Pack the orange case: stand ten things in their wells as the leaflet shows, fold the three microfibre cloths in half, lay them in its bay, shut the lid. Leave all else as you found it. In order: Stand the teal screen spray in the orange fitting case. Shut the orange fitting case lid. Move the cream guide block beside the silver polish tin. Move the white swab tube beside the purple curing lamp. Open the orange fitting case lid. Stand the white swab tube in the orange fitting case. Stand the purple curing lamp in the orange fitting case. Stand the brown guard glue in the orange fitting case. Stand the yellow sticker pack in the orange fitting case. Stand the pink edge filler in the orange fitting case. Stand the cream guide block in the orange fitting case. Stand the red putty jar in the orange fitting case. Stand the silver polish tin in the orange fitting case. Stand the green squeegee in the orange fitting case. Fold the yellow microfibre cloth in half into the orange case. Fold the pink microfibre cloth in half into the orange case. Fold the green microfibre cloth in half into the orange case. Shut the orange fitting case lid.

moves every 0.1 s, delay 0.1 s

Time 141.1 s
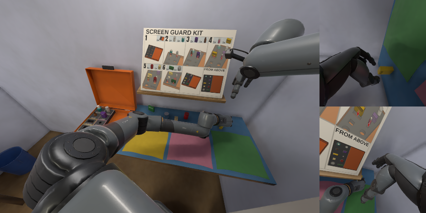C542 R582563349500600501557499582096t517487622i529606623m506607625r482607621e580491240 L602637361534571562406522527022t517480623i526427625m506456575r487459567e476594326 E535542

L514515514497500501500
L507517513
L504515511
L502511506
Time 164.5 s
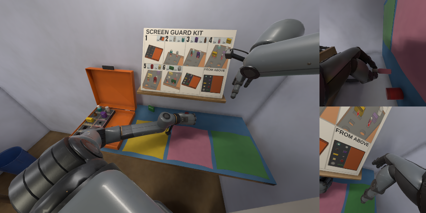C543 R582563349500600501557500582096t517487622i529606623m506607625r482607621e580491240 L551635367549552570413530540000t516467623i524446625m506456565r487458558e429604311 E535542

L462499499
L461499501500499500500
L460500502499498501500
L459500502
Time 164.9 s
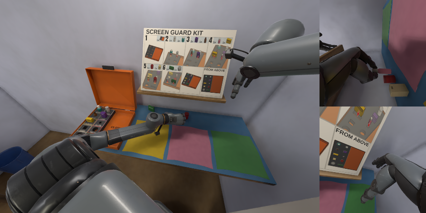C542 R582563349500600501557499582096t517487622i529606623m506607625r482607621e580491240 L532634367548553570412529538000t516467623i524446625m506456565r487458558e414602299 E535542

L459499502
L458499503500499500500
L458500503
L458500502499499501500
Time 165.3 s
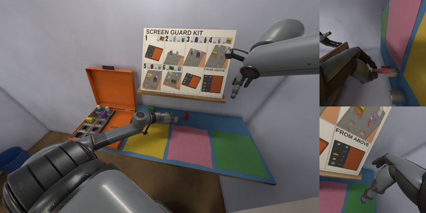C542 R582563349500600501557499582096t517487622i529606623m506607625r482607621e580491240 L514634368547553570412529537000t516467623i524446625m506456565r487458558e405600288 E535542

L459499502499498501500e486494476
L459499502e488496475
L459500502e488494477
L460499501500498500500
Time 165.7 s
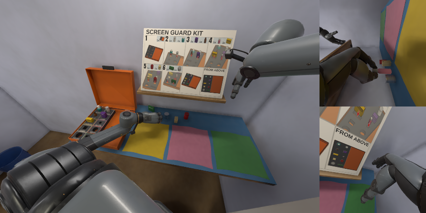C542 R582563349500600501557499582096t517487622i529606623m506607625r482607621e580491241 L495633368546554570411529535000t516467623i524446625m506456565r487458558e399597278 E535542

L461498500500496500500
L462497498501496500500
L462497498501495500500
L462497497501495500500
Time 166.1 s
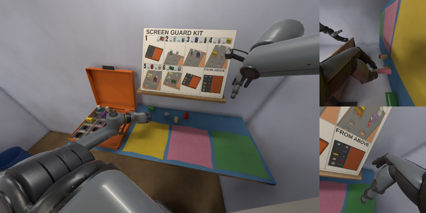C542 R582563349500600501557499582096t517487622i529606623m506607625r482607621e580491241 L478632368541554574409529530000t516467623i524446625m506456565r487458558e395594268 E535542

L462496497501495500500
L462495498501495500500
L462495498501496500500
L462495497501496500500
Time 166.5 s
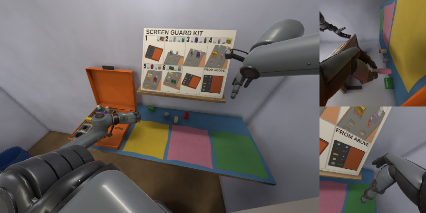C542 R582563349500600501557499582096t517487622i529606623m506607625r482607621e580491241 L461630367536553577407529524000t516467623i524446625m506456565r487458558e393591258 E535542

L462495497501495500500
L462496498501495500500
L462496498501495500500
L462497499501495500500
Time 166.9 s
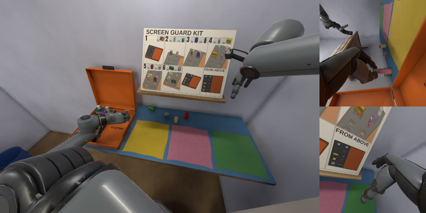C542 R582563349500600501557499582096t517487622i529606623m506607625r482607621e580491241 L446628366532552580406529519000t516467623i524446625m506456565r487458558e393589252 E535542

L462497500501495500500
L463498501501495500500
L463499501501495500500
L462500502498493500500
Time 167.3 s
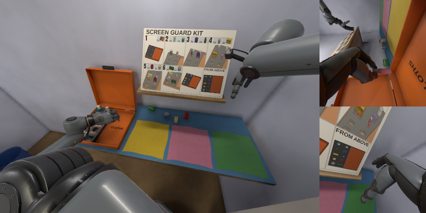C542 R582563349500600501557499582096t517487622i529606623m506607625r482607621e580491241 L427627366525550583405529511000t516467623i524446625m506456565r487458558e393588247 E535542

L462501503496491499500
L462503503495489498500
L462504503494489497500
L463506504495489498500
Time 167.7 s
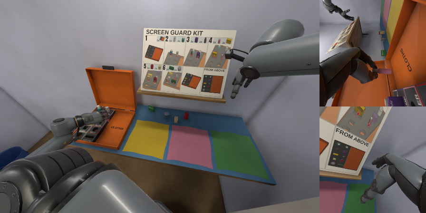C543 R582563349500600501557499582096t517487622i529606623m506607625r482607621e580491241 L412629367515555582405531497000t516467623i524446625m506456565r487458558e392586246 E535542

L465507505495489498500
L471508505496492499500
L477508505497495499500
L485507506
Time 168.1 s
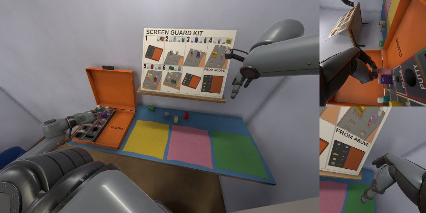C542 R582563349500600501557499582096t517487622i529606623m506607625r482607621e580491241 L397632369506561579407533481000t516467623i524446625m506456565r487458558e391585249 E535542

L491506506500499500500
L496504503
L499501501
hold
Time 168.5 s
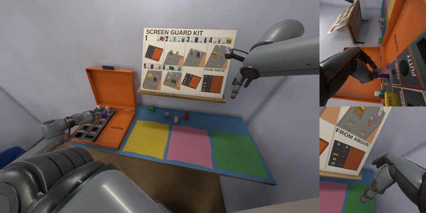C543 R582563349500600501557499582096t517487622i529606623m506607625r482607621e580491240 L394634371505561579408533481000t516467623i524446625m506456565r487458558e391586251 E535542

hold
L501502500
L501504501501500501500
L501505501502500501500
L500504501
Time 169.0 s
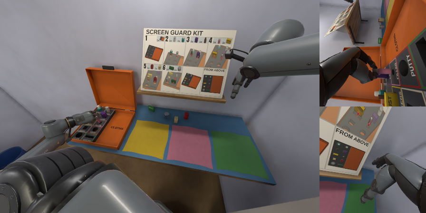C543 R582563349500600501557499582096t517487622i529606623m506607625r482607621e580491240 L394635371505560580407533481000t516467623i524446625m506456565r487458558e392588251 E535542

L500503500501500501500
L500502500
L501502500
L501503500
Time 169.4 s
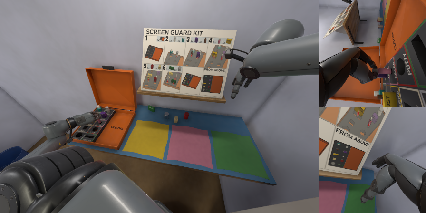C542 R582563349500600501557499582096t517487622i529606623m506607625r482607621e580491241 L394637371504559581407532481000t516467623i524446625m506456565r487458558e392588251 E535542

L500505500
L500507500
L500508500
L500508500
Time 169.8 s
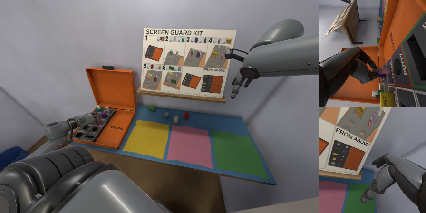C543 R582563349500600501557499582096t517487622i529606623m506607625r482607621e580491240 L394639371504559581407532482000t516467623i524446625m506456565r487458558e393590252 E535542

L500507500
L500507500
L500506499
L500504499
